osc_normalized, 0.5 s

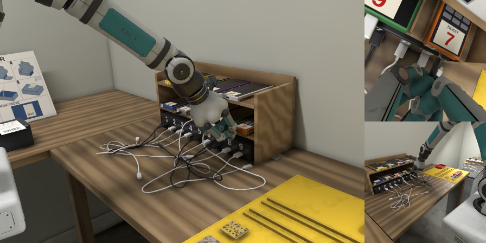R 697 -63 82, 55 -2 -84, -25 -96 -14, 1, tips 0 -4 142, -21 7 90, 4 6 146, 13 2 115, 10 -9 115. Base. Camera 165 -793 459, 45 83 -34, 86 -50 -7

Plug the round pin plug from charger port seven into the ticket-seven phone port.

[0.000, 0.000, 0.000, 0.000, 0.000, 0.000, 0.74, 0.000, -0.125, 0.036, 0.000, 0.000, 0.000, 0.050, 0.063, 0.014, 0.000, 0.000, 0.000, 0.000, 0.000, 0.000, 0.000, 0.000, 0.000]
